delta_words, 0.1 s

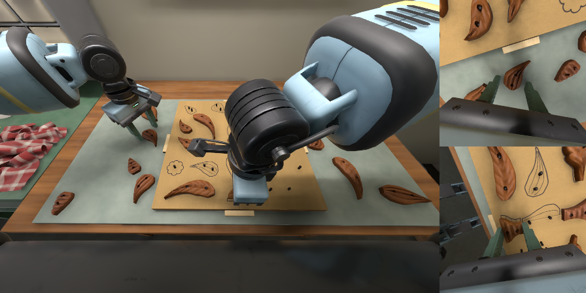R 46 326 113, 0 100 0, 1 0 100, 39. L -228 345 304, 0 100 0, -50 0 -87, 52. Base. Head 0 55. Camera 385, 0 82 57, 100 0 0

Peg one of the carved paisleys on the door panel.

R down 6 close 9 L right 1 down 8 tipaway 0
